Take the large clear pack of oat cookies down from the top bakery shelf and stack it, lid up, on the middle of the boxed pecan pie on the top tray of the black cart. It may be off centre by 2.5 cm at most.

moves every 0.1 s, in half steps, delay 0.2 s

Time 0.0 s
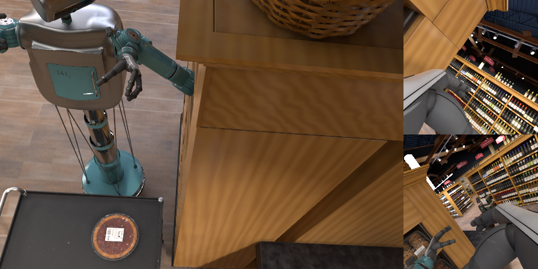C558 R374680437593526526528497404096t515488623i521606624m504606625e293736449 L454703408450509414417524551096t515512623i521394624m504394625e512753462

hold
L500498500
L498494500497498495500
L498484502492496490500e492502488
L497472504484494485500e485506481
L497462506479492482500e480508476
L498452510474488477500e475506471
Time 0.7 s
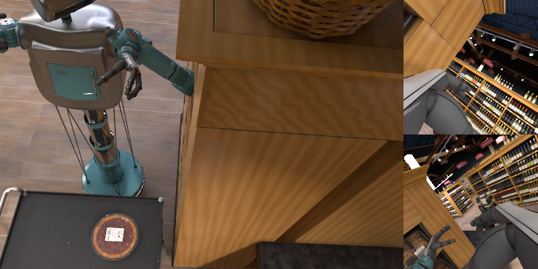C558 R374680437593526526528497404096t515488623i521606624m504606625e293736449 L454700408452508413418530548096t515512623i521394624m504394625e510753460

L501444514470482474500e470504466
Re500500500 L504438521469474472500e460506462
Re500498500 L511436528467468472500e453508459
L518438534468460474500e447514456
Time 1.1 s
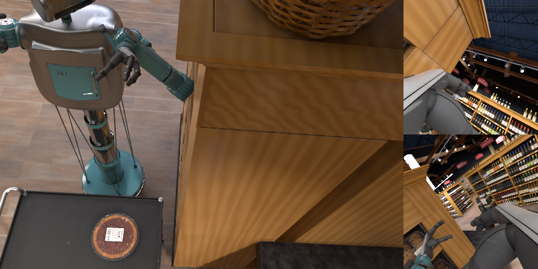C558 R374680437593526526528497404096t515488623i521606624m504606625e294736449 L455689410462499408421552532096t515512623i521394624m504394625e504754453

L528446538471454479500e440512459
L537452543477446484500e438512458
L546462549482442489500e432512461
L553476554489438494500e431514465
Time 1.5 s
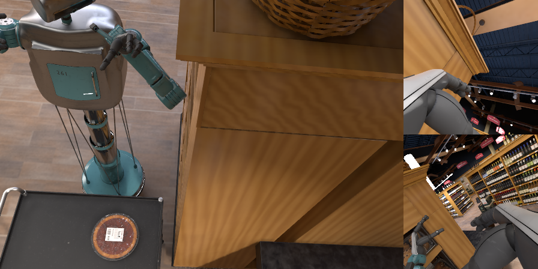C558 R374680437593526526528497404096t515488623i521606624m504606625e293736450 L460676418489483402428569496096t515512623i521394624m504394625e492756444

L557492555498434500500e430512469
L559508555505434507500e430514473
L557522553512438514500e427512477
L553534552519442518500e432510482
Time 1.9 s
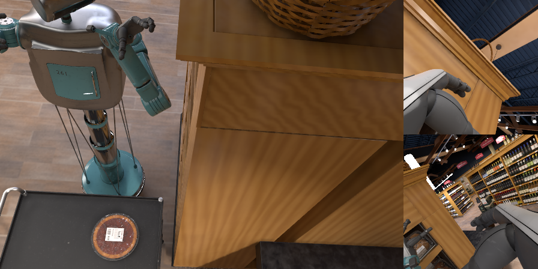C558 R374680437593526526528497404096t515488623i521606624m504606625e293736449 L473672429532478408440571462096t515512623i521394624m504394625e477759438

L548542549525446521500e437506487
L540548546529452521500e439510489
L533550543528460523500e447506492
L524548537527468521500e452506495
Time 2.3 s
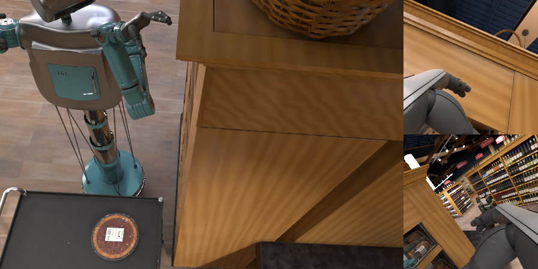C558 R374680437593526526528497404096t515488623i521606624m504606625e294736449 L485680441567497426449570450096t515512623i521394624m504394625e464761434

L517540530525474519500e462502497
L510534522521480516500e468502498
L507524516514486513500e480502498
L504514509509492508500e486500499
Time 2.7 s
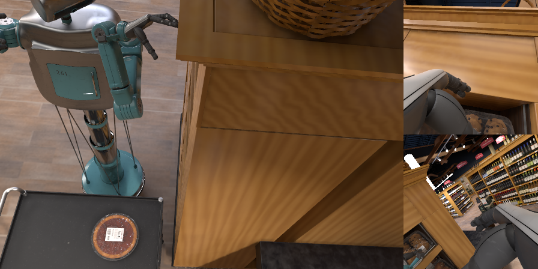C558 R374680437593526526528497404096t515488623i521606624m504606625e293736449 L490690449580520444449572453096t515512623i521394624m504394625e456762434

Le496500499
hold
hold
hold
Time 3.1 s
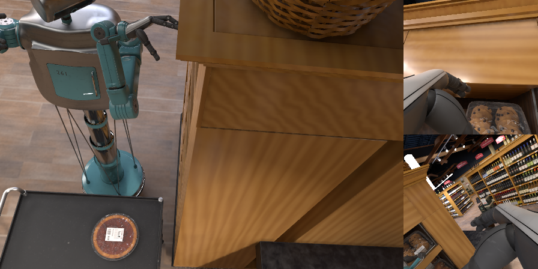C558 R374680437593526526528497404096t515488623i521606624m504606625e293736449 L491693451582526449448572454096t515512623i521394624m504394625e454762434

R500502500
R500508500e502510498 L500508500e475516502
R500522500e505524497 L500522500e451536501
R498538500e505538497 L498538500e444550504
R498548500e503550496 L498548498e448560507
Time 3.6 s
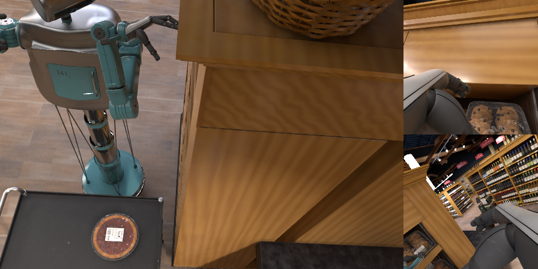C558 R375681437593526526528497404096t515488623i521606624m504606625e294738449 L491695451582526449448572454096t515512623i521394624m504394625e449765434

R500550500e501552496 L498552498e456562508
R502544500e500544498 L500544500e468550506
R502540500e502540498 L502538502e475544506
R500534500e502534498 L502534502e479536504
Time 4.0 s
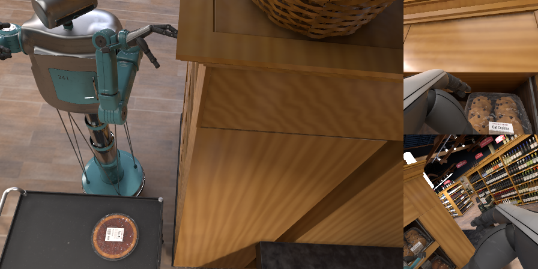C558 R374691437593526526528497404096t515488623i521606624m504606625e294748448 L491705450582526449448572454096t515512623i521394624m504394625e440777435

R500532500e502532498 L500532500e481536503
R500530500e502532500 L498530500e481534503
R500536500e502538498 L500538498e479540504
R500540500e502540498 L500540500e477542506
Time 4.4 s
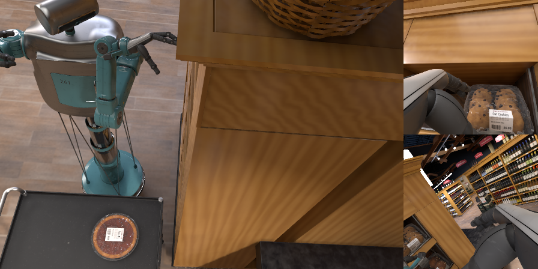C558 R374698437593526526528497404096t515488623i521606624m504606625e294756448 L491712451582526449448572454096t515512623i521394624m504394625e436784436

R500538500e502540498 L500538500e477540506
R500536500e502538498 L500536500e474538508
R500532500e504532499 L500532500e472532507
R500520500e506522499 L500520500e472520507
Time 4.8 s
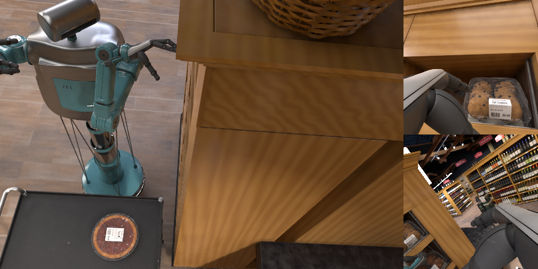C558 R374706437593526526528497404096t515488623i521606624m504606625e295764448 L491720450582526449448572454096t515512623i521394624m504394625e430792437

Re506510499 Le481506505
hold
hold
hold
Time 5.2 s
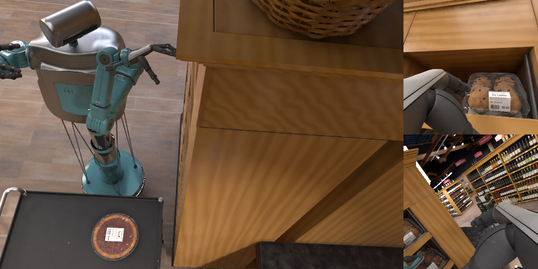C558 R374709437593526526528497404096t515488623i521606624m504606625e296767447 L491723450582526449448572454096t515512623i521394624m504394625e426794438

hold
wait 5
L516506489t500495501i500505501m500506500e526508492
L535512476t500492501i500508501m500505500e555518486
L558520460t500487503i500508502m500506500e593532482
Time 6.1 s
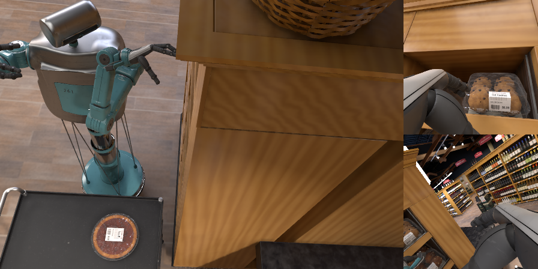C558 R374710437593526526528497404096t515488623i521606624m504606625e296767447 L491723450582526449448572454096t515512623i521395624m504394625e428795438

L572524450t500497500i500502500m500502500e618540487
L574524450t500498500i500501500e623544496
L565520457500502500500t500485501i500510501m500505500e609538506
L550514470t500500499i500500499m500502500e588528510
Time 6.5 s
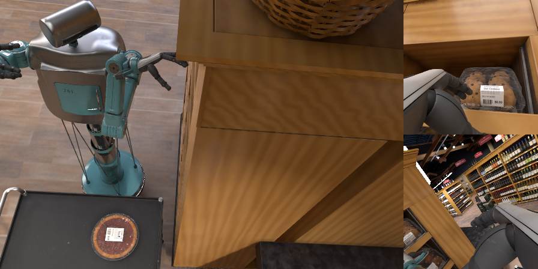C558 R374710437593526526528497404096t515488623i521606624m504606625e296767448 L504727442582527449448572454085t515502625i521403626m504400625e450803435

L537508486t500496500i500502500m500503500e569518511
L530504493t500508499i500496499m500501500e551510509
L527502499e539502509
L526502501e527502507
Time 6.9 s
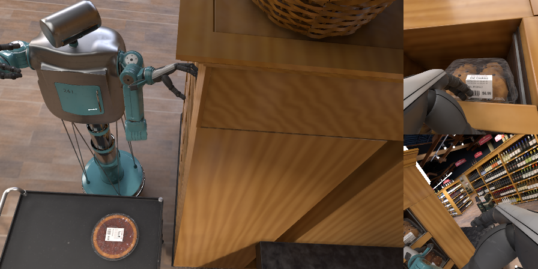C558 R374710437593526526528497404096t515488623i521606624m504606625e296767448 L514730436582526449448572454077t515497625i521406626m504403625e466807437

L522502500
L514502499
hold
hold
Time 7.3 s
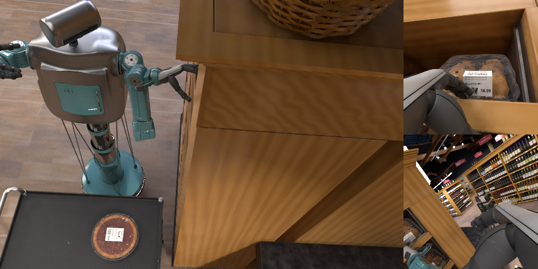C558 R374710437593526526528497404096t515488623i521606624m504606625e296767448 L519730436582527449448572454083t515502625i521405625m504404625e470808439

hold
L502490502503500496500i500498500
L502480502507498493500
L500472500508496489500
